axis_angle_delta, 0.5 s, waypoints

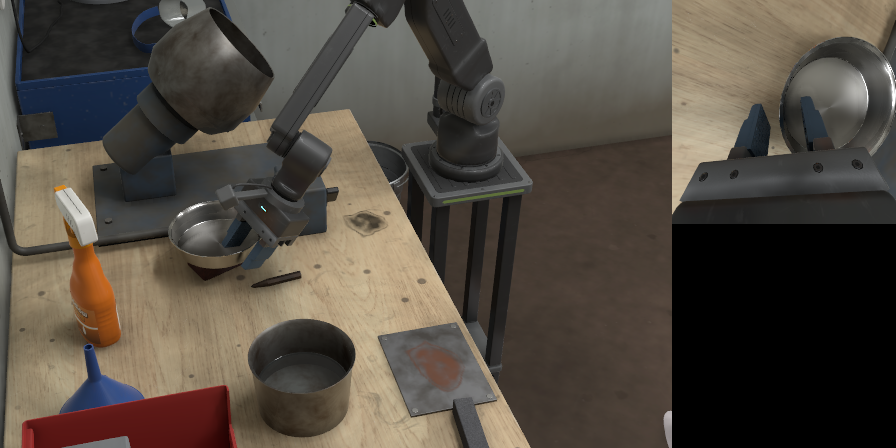R 442 232 965, 56 -2 -83, 46 -82 33, 38. Camera 576 1381 1835, -19 -79 -58, -97 24 -1

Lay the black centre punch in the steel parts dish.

position: -1.5 0.6 4.4; rotation: 0.76 -0.31 -0.57 5.5
